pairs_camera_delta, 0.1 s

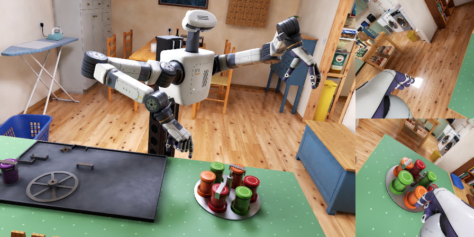R 6 132 1042, -8 91 42, 91 24 -33, 53, tips 15 0 124, 15 93 126, 6 44 74, -10 40 66, -21 40 59. L 496 -149 1076, -9 91 41, -75 -33 57, 96, tips 15 12 123, 21 -106 124, 4 -106 125, -13 -107 122, -28 -104 102. Base. Camera 684, 9 -91 -42

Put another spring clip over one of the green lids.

R: position x=-58 y=+2 z=+4 rotation rx=+0.3 ry=-2.7 rz=-1.2 grip=-1 thumb thumb_x=+0 thumb_y=+0 thumb_z=+0 middle middle_x=+0 middle_y=+0 middle_z=+0 little little_x=+0 little_y=+0 little_z=+0 | L: position x=+0 y=+1 z=+0 | base forward=+0 left=+0 turn_left=+0.0
